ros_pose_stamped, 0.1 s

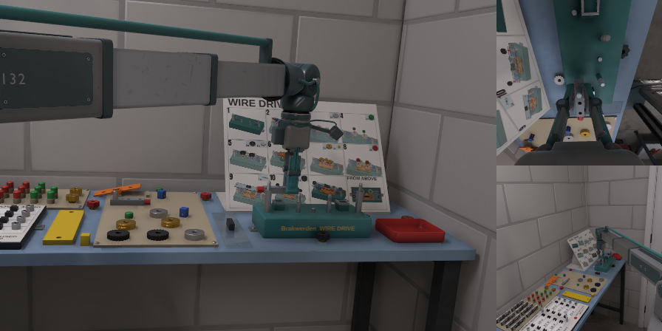R 626 -619 88, 0 0 -100, -100 0 0, 15. Base. Camera -416 -306 331, 96 -20 -19, -19 -98 6
pose: {position: {x: 0.6257, y: -0.6187, z: 0.0878}, orientation: {x: 0.706, y: -0.708, z: -0.001, w: 0.001}}
gripper: {position: 0.0152}
base: {forward: 0.0000, left: 0.0000, turn_left: 0.000}

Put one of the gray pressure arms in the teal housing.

pose: {position: {x: 0.6265, y: -0.6193, z: 0.0818}, orientation: {x: 0.707, y: -0.707, z: 0.000, w: 0.001}}
gripper: {position: 0.0085}
